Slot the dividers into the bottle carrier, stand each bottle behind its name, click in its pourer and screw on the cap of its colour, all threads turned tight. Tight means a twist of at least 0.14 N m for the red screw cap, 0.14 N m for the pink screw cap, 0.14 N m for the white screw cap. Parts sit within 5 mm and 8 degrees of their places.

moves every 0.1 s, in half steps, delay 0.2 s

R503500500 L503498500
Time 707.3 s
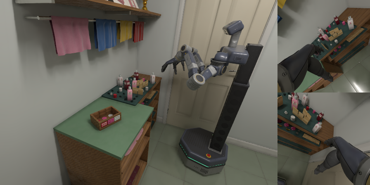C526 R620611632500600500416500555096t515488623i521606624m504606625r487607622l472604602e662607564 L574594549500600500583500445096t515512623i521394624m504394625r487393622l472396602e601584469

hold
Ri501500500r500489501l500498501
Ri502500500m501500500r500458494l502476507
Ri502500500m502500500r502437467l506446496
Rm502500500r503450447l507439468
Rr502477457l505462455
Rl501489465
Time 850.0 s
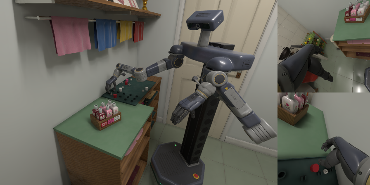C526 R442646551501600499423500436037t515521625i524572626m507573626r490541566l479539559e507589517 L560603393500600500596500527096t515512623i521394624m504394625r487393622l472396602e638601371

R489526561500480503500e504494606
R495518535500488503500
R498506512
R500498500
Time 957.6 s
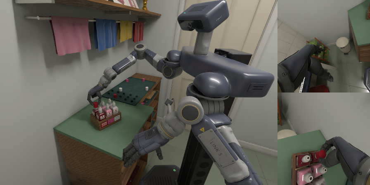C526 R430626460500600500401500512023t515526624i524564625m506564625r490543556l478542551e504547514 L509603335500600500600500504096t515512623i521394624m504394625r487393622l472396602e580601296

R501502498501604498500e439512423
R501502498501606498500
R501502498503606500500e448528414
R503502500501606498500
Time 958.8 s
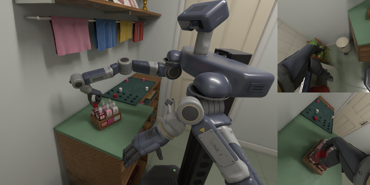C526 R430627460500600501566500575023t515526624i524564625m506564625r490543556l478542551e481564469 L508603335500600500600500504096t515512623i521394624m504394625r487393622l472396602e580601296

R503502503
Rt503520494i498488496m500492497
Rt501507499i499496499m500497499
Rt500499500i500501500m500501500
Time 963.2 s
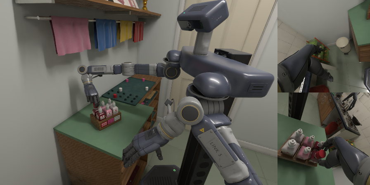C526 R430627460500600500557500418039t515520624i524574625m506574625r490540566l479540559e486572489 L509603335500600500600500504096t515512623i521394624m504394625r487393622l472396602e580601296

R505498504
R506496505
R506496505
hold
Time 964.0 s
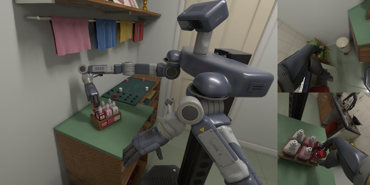C526 R431627460500600500557500418039t515520624i524574625m506574625r490540566l479540559e487572490 L509603335500600500600500504096t515512623i521394624m504394625r487393622l472396602e580601296

Rt500505500i500495500m500495500
Rt500505500i500495500m500495500
Ri500495500m500495500
Rt499500500i500498500m501500500
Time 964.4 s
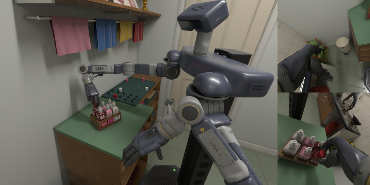C526 R431627460500600500557500418028t515525625i524568625m506569625r490540566l479540559e487572490 L509603335500600500600500504096t515512623i521394624m504394625r487393622l472396602e580601296

Rt500509498i499497499m500496499r500500499
Rt501519494i498493497m500492496r500500497l500500498
Rt502526491i498488496m499488495
Rr500500497l500500497
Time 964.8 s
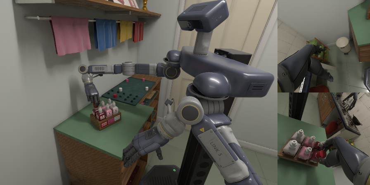C526 R431627460500600500557500418025t515527624i524567625m506568626r490540565l479540559e487572490 L509603335500600500600500504096t515512623i521394624m504394625r487393622l472396602e580601296

R502498501500520500500i498487497m499487496r500500497
R502500501500556500500m500487495l501501498e536512573
R503500503500584500500r500500497l501501498
R505500504500598500500
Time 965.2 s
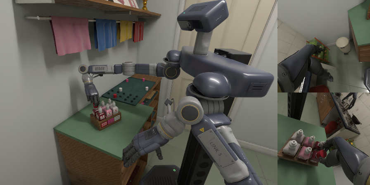C526 R430627460500600501547500412023t515528624i524566625m505567625r490540561l479540556e490573497 L508603335500600500600500504096t515512623i521394624m504394625r487393622l472396602e580601296

R503500503499604502500t503524492r500501497l500500498e581518594
R502500501499602502500
R502500501499596502500r500501498l500500498e559486558
R502500501499588502500
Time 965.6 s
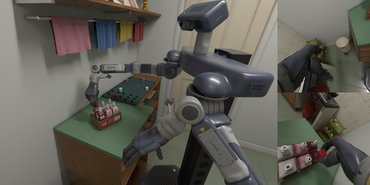C526 R431627460501600501476501403023t515528624i524566625m506567625r490541559l479541553e506577517 L509602335500600500600500504096t515512623i521394624m504394625r487393622l472396602e580601296

R502498501500578500500
R502500501500574500500r499501499l500501499
R502500501500572500500
R503500500500570500500
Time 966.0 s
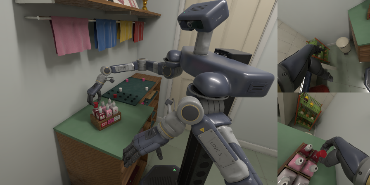C526 R431627460501600500423501436023t515528624i524566625m506567625r490541557l479541552e513569524 L509603335500600500600500504096t515512623i521394624m504394625r487393622l472396602e580601296

R503500500500570500500
R502500501500576500500
R500500503500586500500
R499500502500592500500
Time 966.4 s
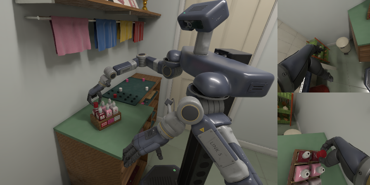C526 R431627460501600500400501492023t515528624i524566625m506567625r490542556l478542551e509563521 L509603335500600500600500504096t515512623i521394624m504394625r487393622l472396602e580601296

R499500502500600500500e436504436
R499500502500606500500
R502500501500608500500e437512416
R502500501500610500500
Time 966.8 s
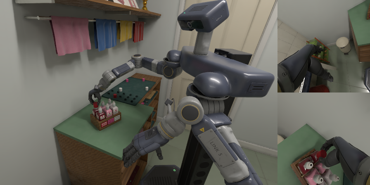C526 R431627460500600499415500553023t515528624i524566625m506567625r490542556l478542551e497565509 L509603335500600500600500504096t515512623i521394624m504394625r487393622l472396602e580601296

R502500501501610498500e450520406
R504502501501608498500e457508406
R504500501501606498500e466494411
R503500503500604500500e476496419
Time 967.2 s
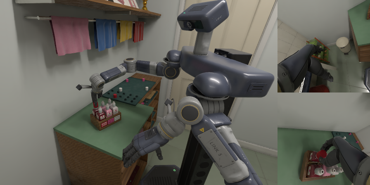C526 R430627460500600499481501598023t515528624i524566625m506567625r490542556l478542551e486568489 L508603335500600500600500504096t515512623i521394624m504394625r487393622l472396602e580601296

R502502504500600500500e482490421
R503502505501590498500e486476419
R500498503502554501500
R500498503500518503500
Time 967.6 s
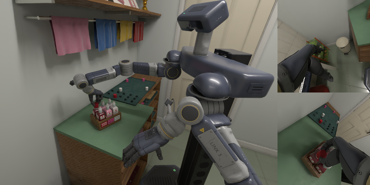C526 R431627460501600500555500583023t515528624i524566625m506567625r490542556l478542551e482565472 L509603335500600500600500504096t515512623i521394624m504394625r487393622l472396602e580601296

hold
hold
hold
hold
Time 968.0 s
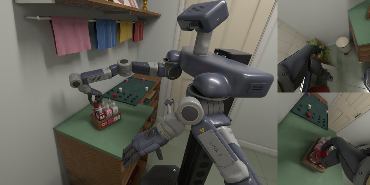C526 R431627460500600500568500573023t515528624i524566625m506567625r490542556l478542551e482564470 L509603335500600500600500504096t515512623i521394624m504394625r487393622l472396602e580601296

Rt502513497i499494498m500494498
Rt500499500i500499500m500499500
Rt500499500i500502500m500501500
Rt500498500i500503500m500503500
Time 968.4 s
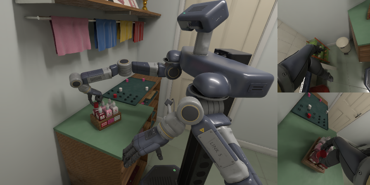C526 R431627460500600500568500574024t515527624i524566625m506567625r490542556l478542551e482564470 L508603335500600500600500504096t515512623i521394624m504394625r487393622l472396602e580601296

R502500501t500498500i500504500m500504500
Rt500494500i500506500m500507500r500500502l500499501
Rt501494500m500504500r500500504l500499504
Rt501496500r500499503l500499503
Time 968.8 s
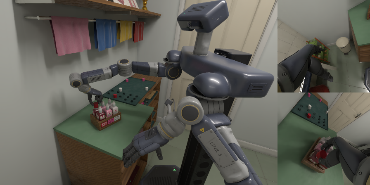C526 R431627460500600500568500574033t514523625i524571626m506572625r490542557l478541551e481564470 L508603335500600500600500504096t515512623i521394624m504394625r487393622l472396602e580601296

Rt500499500r500498506l501499505
Rr500499505
R503498503500478500500t500501500r500499505l501499504e500488513
R503498503500440500500r500500502l500500502
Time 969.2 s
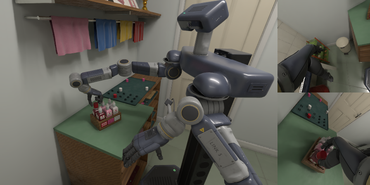C526 R431627460500600500568500574040t515519624i524574626m506574625r490540562l478540556e481564470 L508603335500600500600500504096t515512623i521394624m504394625r487393622l472396602e580601296

R503498503500414500500r500500501e512462558
R503500503498402499500r500500501l500500501
R503498503498398499500e521458566
R503498500500396500500
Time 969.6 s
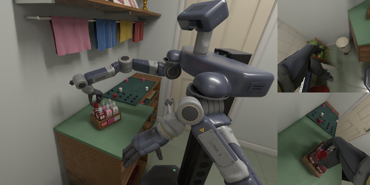C526 R430627460500600500525500597039t515520624i524574626m506574625r490540565l478539559e484557482 L509603335500600500600500504096t515512623i521394624m504394625r487393622l472396602e580601296

R503500500500396500500e533464570
R503500500498398499500
R504498501498398499500e548474577
R503498500499396502500e555480578
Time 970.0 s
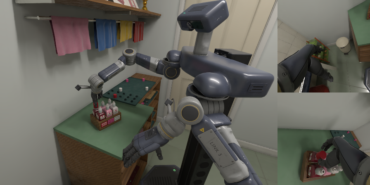C526 R430627461500600500449500586039t515520624i524574626m506574625r490540566l478539560e491549498 L508603335500600500600500504096t515512623i521394624m504394625r487393622l472396602e580601296

R503498500499398502500e557486572
R503500500498404499500
R502498501498410499500
R500498500497422500500e540526545
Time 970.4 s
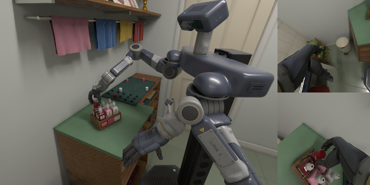C526 R431627460501600501401501517039t515520624i524574626m506574625r490540566l478539560e503546513 L509603335500600500600500504096t515512623i521394624m504394625r487393622l472396602e580601296

R499498502499434502500
R500500500499440502500
R500498500499440502500
R502498501499438502500e515572520
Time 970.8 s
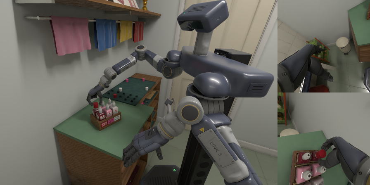C526 R431627461501600501405501469039t515520624i524574626m506574625r490540566l478539560e510552521 L509603335500600500600500504096t515512623i521394624m504394625r487393622l472396602e580601296

R502498501500438500500e510600510
R502500501500434500500e498608493
R502502501500424500500
R502502501502412501500
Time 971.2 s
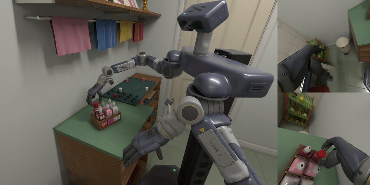C526 R431627460500600500428500430039t515520624i524574626m506574625r490540566l478539560e511571523 L509602335500600500600500504096t515512623i521394624m504394625r487393622l472396602e580601297

R501498498502404501500
R503500500502398501500
R503500500502396501500
R502498501500402500500e419470393
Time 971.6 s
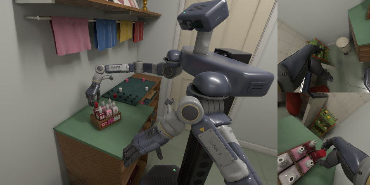C526 R431627461500600500488500401039t515520624i524574626m506574625r490540566l478539560e500577511 L508603335500600500600500504096t515512623i521394624m504394625r487393622l472396602e580601297

R502496501500434500500
R502494501502474501500
hold
hold
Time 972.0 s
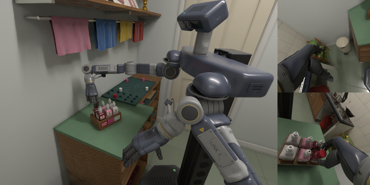C526 R430627460500600499545499411039t515520624i524574626m506574625r490540566l478539560e489573496 L508603335500600500600500504096t515512623i521394624m504394625r487393622l472396602e580601296

hold
hold
Rt500505500i500494500m500495500
hold
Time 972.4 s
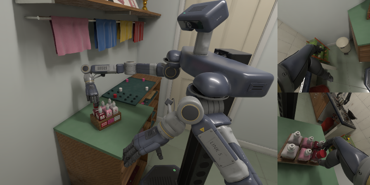C526 R431627461500600500545500411039t515520624i524574626m506574625r490540566l478539560e489572496 L509603335500600500600500504096t515512623i521394624m504394625r487393622l472396602e580601296

Rt500505500i500494500m500495500
Rt500505500i500499500m500495500
Rt500504500m500495500
Rt500502499i500497499m500498499
